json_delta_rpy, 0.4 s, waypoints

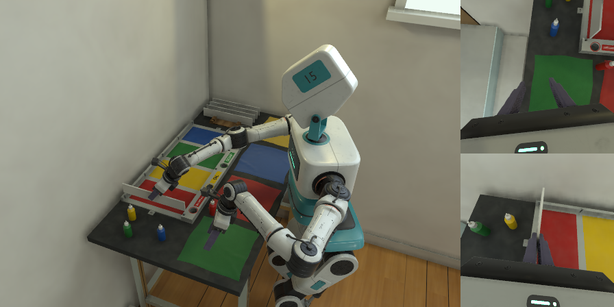R 714 -49 893, 52 -24 -82, -43 -90 0, 5. L 473 255 960, 34 -6 -94, -18 -98 -1, 64. Base. Camera 455 1217 2058, -4 -80 -60, -100 5 1

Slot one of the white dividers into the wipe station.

{"right": {"position": {"x": 2.6, "y": 3.2, "z": -11.3}, "rotation": {"roll": 0.2, "pitch": -0.3, "yaw": 0.2}, "grip": 0.00}, "left": {"position": {"x": 0.0, "y": -0.3, "z": 0.1}, "rotation": {"roll": 0.0, "pitch": 0.0, "yaw": -0.1}}}
